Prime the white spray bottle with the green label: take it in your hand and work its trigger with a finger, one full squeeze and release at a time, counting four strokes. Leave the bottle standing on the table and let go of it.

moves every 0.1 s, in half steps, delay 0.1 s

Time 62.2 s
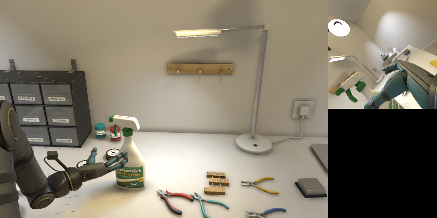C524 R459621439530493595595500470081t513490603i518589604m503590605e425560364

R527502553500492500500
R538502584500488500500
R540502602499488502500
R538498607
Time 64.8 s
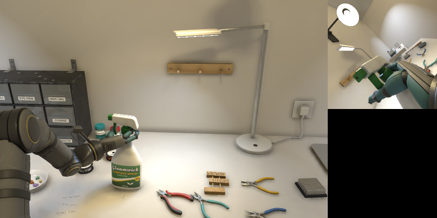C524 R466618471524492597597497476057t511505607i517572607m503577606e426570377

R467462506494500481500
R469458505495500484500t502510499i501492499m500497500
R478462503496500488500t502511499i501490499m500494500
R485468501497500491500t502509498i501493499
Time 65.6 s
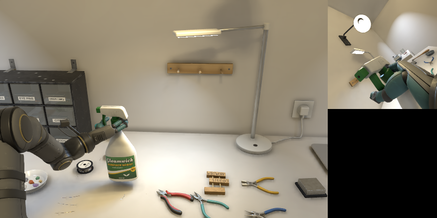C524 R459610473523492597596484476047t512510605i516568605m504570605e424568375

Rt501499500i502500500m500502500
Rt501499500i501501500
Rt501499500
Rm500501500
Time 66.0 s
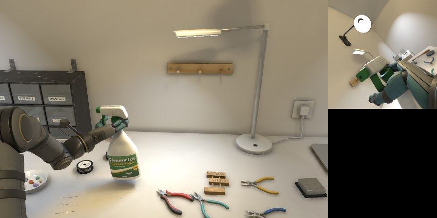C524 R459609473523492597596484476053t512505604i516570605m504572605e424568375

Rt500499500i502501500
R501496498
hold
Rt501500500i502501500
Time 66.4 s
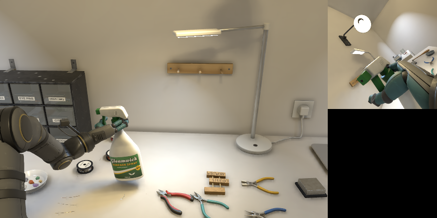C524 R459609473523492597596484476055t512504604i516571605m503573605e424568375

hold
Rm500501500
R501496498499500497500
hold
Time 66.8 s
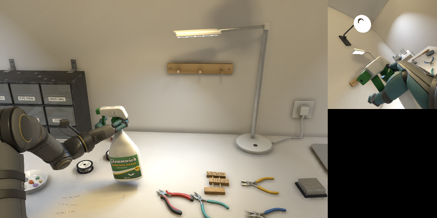C524 R458609473523492597596484476055t513504604i516571605m503573605e424568375

Rt500508500i502496500m500498500
Rt501520499i501488500m500493500
Rt502532495i501480498m500489499
Rt502531493i501479496m500490498
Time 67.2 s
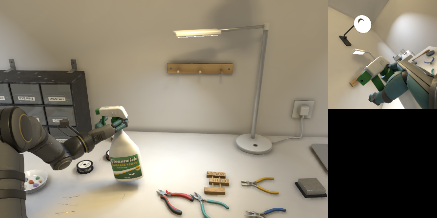C524 R458609473523492597596483476049t513509604i516569605m503571605e424568375

Rt504530490i501474493m500486497
Rt503523491i501475492m500487497
R503496497t503518494m500490498
Rt501511498i501484495m500493499
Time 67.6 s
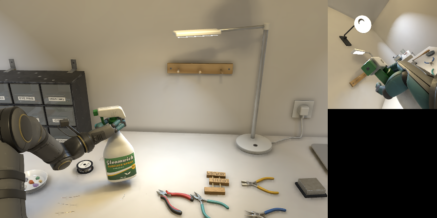C524 R458609473523492597596483476007t514535598i516552602m503555602e424568375

Rt501508499i500485496
hold
Rt502511496
Rt503518492i501478490m500498499
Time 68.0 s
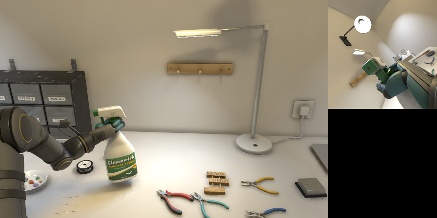C524 R459609472523492597596483476004t513534599i516552603m504549601e424568375

Rt503519491i501476489m500497499
Rt503517492
Rt502514494i501480492
Rt502512496
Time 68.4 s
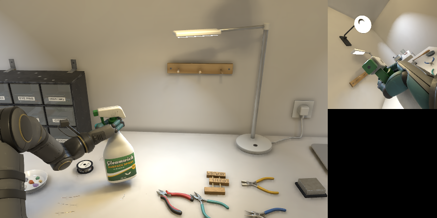C524 R458609472523492597596483476000t514539597i517551602m504546600e424568375

R501496498497500501500
hold
hold
hold
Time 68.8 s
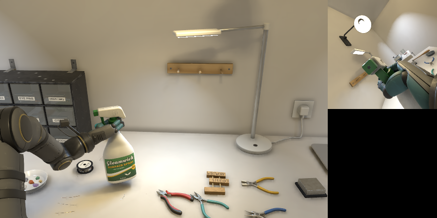C524 R458609472523492597596483476000t513538597i516551602m504546600e424568375

R501500498500500500500t501507498i501489497
Rt500501500i500499500
Rt500499500i500501500m500501500
R503496499t500499500m500502501
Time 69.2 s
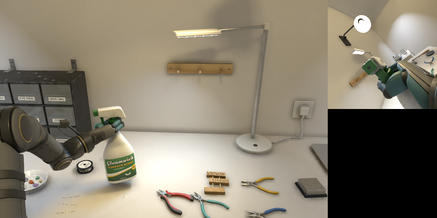C524 R458610472523492597596484476000t513537598i517553602m504545600e424568375

Rt501499500i500499500m500503501
Rt501499500i500499500m500504501
Rt501486504i501509502m500513503
Rt501475505i501519502m500520503
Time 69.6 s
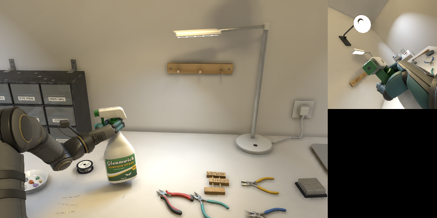C524 R458610472523492597596484476009t512532599i515557603m503548601e424568375

Rt501470504i502523501m500516503
Rt501474500i503519499m500514501
Rt501482499i504513499m500508501
Rt499500500
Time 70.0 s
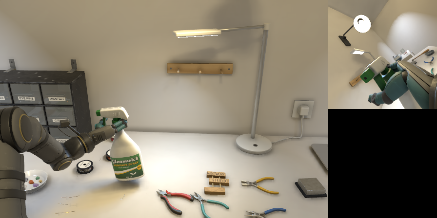C524 R458610472523492597596484476061t513501604i514581605m503568605e424568375

R501496498t499509501i505503500
Rt499510501i505499500m500501500
Ri506497501
Ri506496501
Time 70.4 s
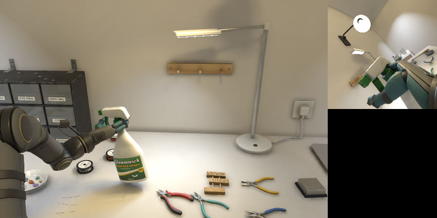C524 R458610472523492597596484476065t513503604i515586604m503573605e424568375

Ri506496501
Rt500501500i505496500
Ri505497500
Ri504498500
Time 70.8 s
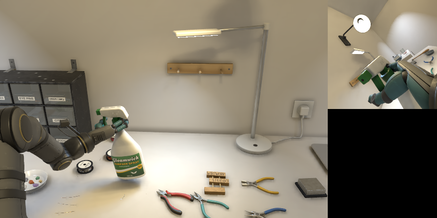C524 R458610472523492597596484476059t512505604i518580605m503573605e424568375

hold
hold
Ri503500500
hold
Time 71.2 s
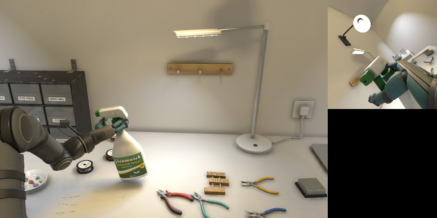C524 R458610472523492597596484476058t512505604i519577605m503573605e424568375

Ri502501500
Ri502502500
hold
Ri502502500
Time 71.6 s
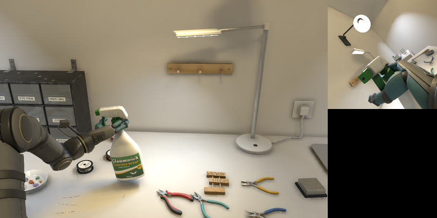C524 R458610472523492597596484476057t512505604i518576605m503573605e424568375

hold
Ri502502500
hold
hold
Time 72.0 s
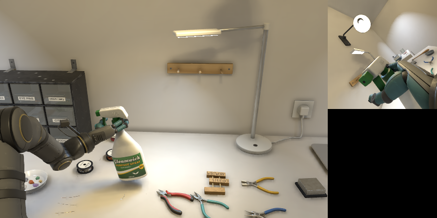C524 R458610472523492597596484476058t512505604i518578606m503573605e424568375

Ri503501499
hold
Rt500502500i502502500m500498500
Rt500505500i501502500m500495500
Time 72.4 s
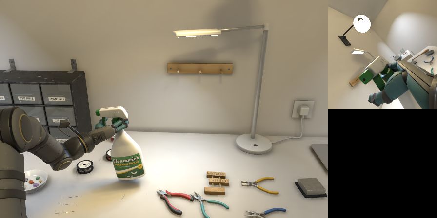C524 R458610472523492597596484476058t512505604i517577605m503573605e424568375

Rt500505500
Rt500505500i501500500m500495500
Rt500505500m500495500
Rt500499500m500495500
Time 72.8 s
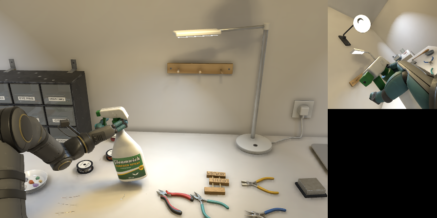C524 R458610472523492597596484476051t513510604i515579605m503568605e424568375

Rm500495500
Rt500499500i503499500m501500500
Rt501517498i502489501m500497499
Rt503535491i502478499m500491497
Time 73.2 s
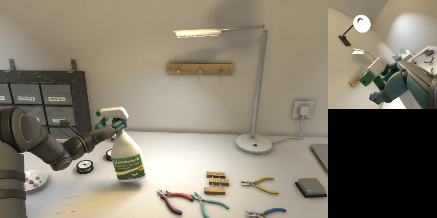C524 R458610472523492597596484476050t513509604i515578605m503564605e424568375

Rt504544483i502470496m500485495
Rt504535485m500486495
Rt503526488i501472492m501484495
Rt501512497i501476491m500489498
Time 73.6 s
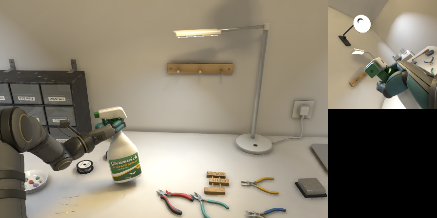C524 R458610472523492597596484476001t515541595i516559604m503551601e424568375

Ri501476491m500492499
Ri501481494
Rt502514494i501483495m501493497
Rt502512495i501486497m501494498
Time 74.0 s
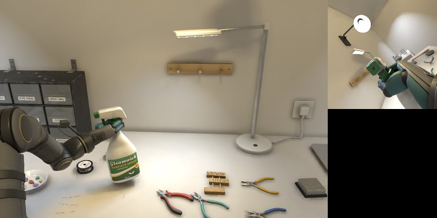C524 R458610472523492597596484476000t514540597i516555602m503547602e424568375

Rt501505498i500494499m500498499
Rt500499500i499500500m499500500
Rt500499501i499500500m499501500
Rt500499500i500501500m500502500
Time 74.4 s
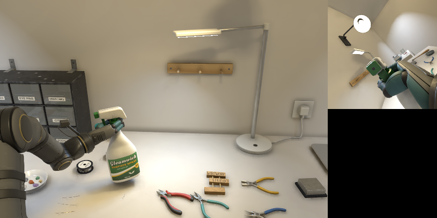C524 R458610472523492597596484476001t514539597i515557603m503548602e424568375

Rt500500499i501500500m500502500
Rt500492503i501504501m500508501
Rt499479505i501513502m500517502
Rt500470505i502520502m501522502
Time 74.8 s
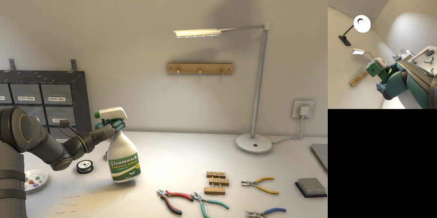C524 R458610472523492597596484476013t513532599i515562603m503553603e424568375

Rt500470502i503520501m501520501
Rt501476499i504516499m501509500
Rt500492499i506509498m500501500
Rt500505501
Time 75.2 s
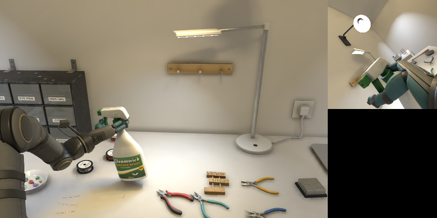C524 R458610472523492597596484476070t513498604i514586605m503576605e424568375

Rt500510501i507501499
Ri507499500
Rt500504500i507497501
Ri507496501
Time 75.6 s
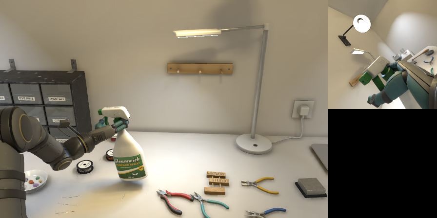C524 R458610472523492597596484476064t513504604i516587604m503574605e424568375

Ri506496501
Ri505497501
Ri504498501
hold
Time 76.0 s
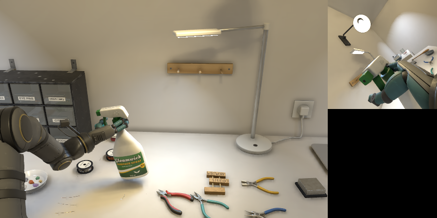C524 R458610472523492597596484476060t513505604i519581605m503574605e424568375

Ri503500500
hold
Ri502501499
Ri502502499
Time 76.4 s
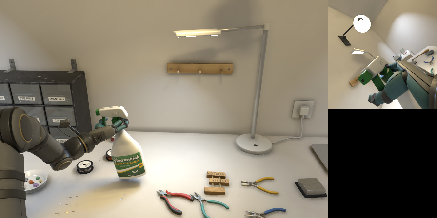C524 R458610472523492597596484476058t513505604i519579606m503574605e424568375

Ri502503499
hold
Ri503503500
hold
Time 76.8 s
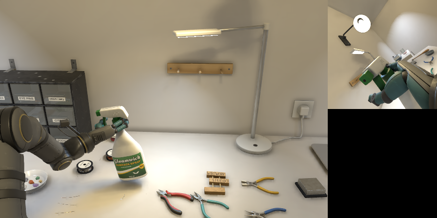C524 R458610472523492597596484476059t513505604i518580605m503574605e424568375

Ri503502500
hold
hold
hold
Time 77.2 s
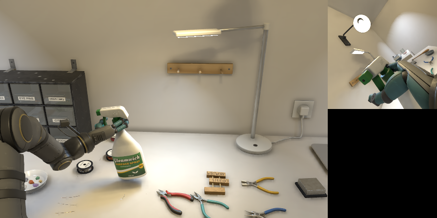C524 R458610472523492597596484476060t513505604i518581605m503574605e424568375

hold
Ri503501500
Rt500502500i502501500m500499500
Rt500505500i501500500m500495500
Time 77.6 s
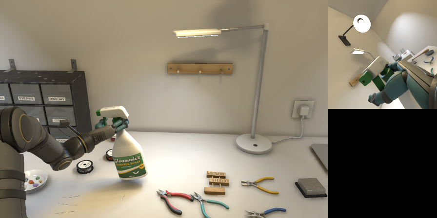C524 R458610472523492597596484476060t513505604i518581605m503574605e424568375

Rt500505500i501500500
Rt500505500i501500500m500495500
Rt500505500m500495500
Rt500499500m500495500
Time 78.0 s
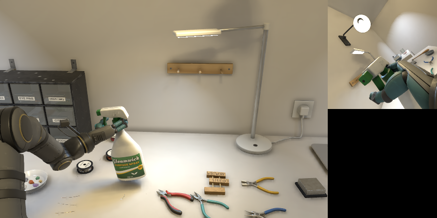C524 R458610472523492597596484476053t513510604i516581605m503569605e424568375

Rm500495500
Rt500501500i503499500m500500501
Rt501519497i502489501m500497499
Rt502534491i502479500m500492497
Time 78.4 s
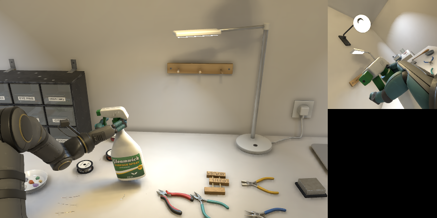C524 R458610472523492597596484476051t513509604i515580605m503565605e424568375

Rt503539487i502474499m500487496
Rt504529489i502477498m500488496
Rt503523491i502474494m501485496
Rt502514496i501477492m501488498
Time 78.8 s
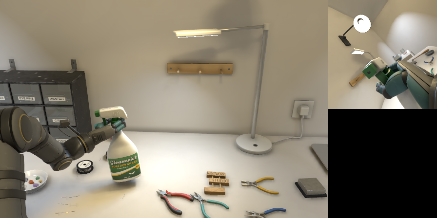C524 R458610472523492597596484476007t514539597i516562605m503554602e424568375

Rt500510498m500491499
Rt501512496m500493499
Rt502513495i500484496
Rt502513495i501487497
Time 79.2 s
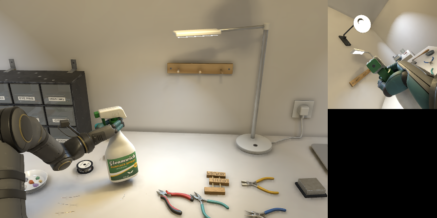C524 R458610472523492597596484476000t514540598i516556603m504547602e424568375

Rt501505498i501494499m500497499
Rt500499500i500499500m500500499
Rt500499500i500500499m500501499
Rt500499500i500501500m500501500
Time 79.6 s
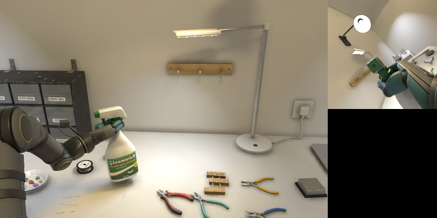C524 R458610472523492597596484476001t514539598i516558603m504548602e424568375

Rt500499500m500502500
Rt500496501i501502500m500504500
Rt500482505i501510502m500515502
Rt500471505i502519502m500524502
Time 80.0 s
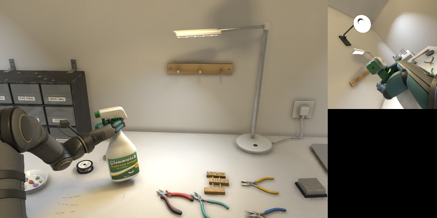C524 R458610472523492597596484476012t513533599i515562603m504552603e424568375

Rt501468503i503520501m500525501
Rt501474499i504516499m500512500
Rt501486498i504511498m500501500
Rt499503500i505505499m500496500
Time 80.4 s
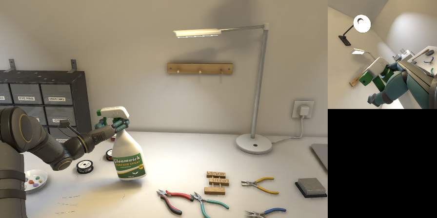C524 R458610472523492597596484476069t513500604i515584605m504578605e424568375

Rt499509501i505501499
Rt499509501i505499500
Rt500505501i506497501
Ri506497501
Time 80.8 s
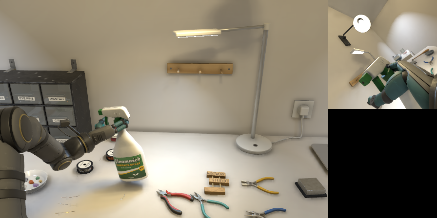C524 R458610472523492597596484476065t512503604i515586604m504574605e424568375

Ri506497501
Ri505497501
hold
Ri504499500
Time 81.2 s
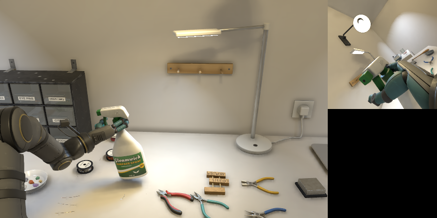C524 R458610472523492597596484476060t512505605i518582605m504574605e424568375

hold
hold
hold
hold
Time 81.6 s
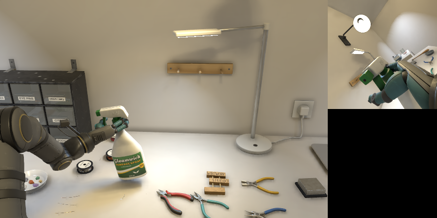C524 R458610472523492597596484476059t513505605i518579606m504574605e424568375

hold
hold
hold
Ri503502500
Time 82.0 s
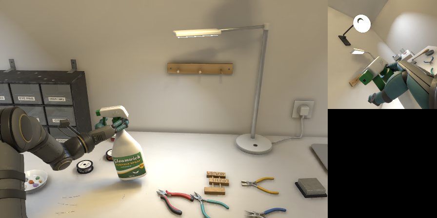C524 R458610472523492597596484476059t513505605i518579606m504574605e424568375

hold
hold
hold
Ri503502499
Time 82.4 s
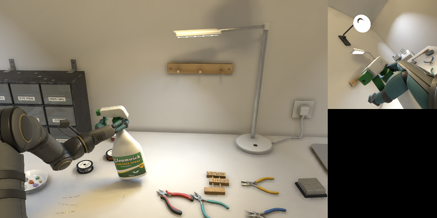C524 R458610472523492597596484476060t513505605i518580606m504574605e424568375

hold
hold
hold
hold
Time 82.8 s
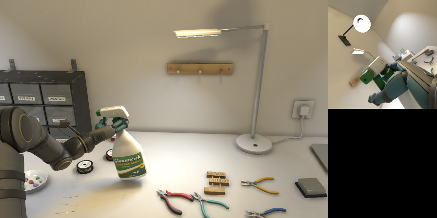C524 R458610472523492597596484476060t513505605i518580605m504574605e424568375

hold
hold
Ri503501500
hold
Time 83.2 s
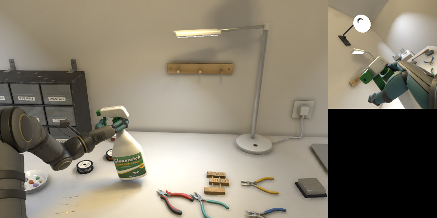C524 R458610472523492597596484476060t513505605i518580605m504574605e424568375

hold
hold
hold
Ri503501501
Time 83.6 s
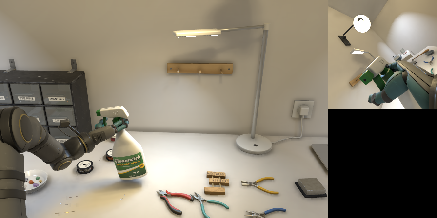C524 R458610472523492597596484476060t513505605i518580605m504574605e424568375

hold
hold
hold
hold
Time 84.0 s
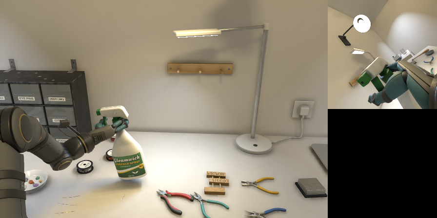C524 R458610472523492597596484476060t513505605i518580606m504574605e424568375

Rt500501500i501502500
Rt500505500i500499500m500498500
Rt500506500i500498500m500497500
hold
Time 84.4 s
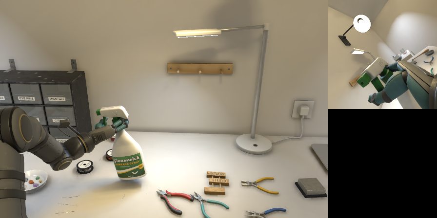C524 R458610472523492597596484476059t513506605i516580606m504573605e424568375

Rt501505500i502497500m500497500
Rt500505500i503497500
Ri503497500m500498500
Rm500498500
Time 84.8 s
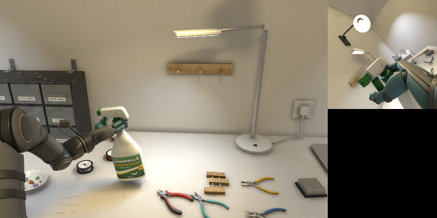C524 R458610472523492597596484476053t513509605i515578606m504570605e424568375

Ri503497500
Rt501514498i503490500m500495499
Rt502528494i502481500m500491499
Rt503537488i502474498m500488497
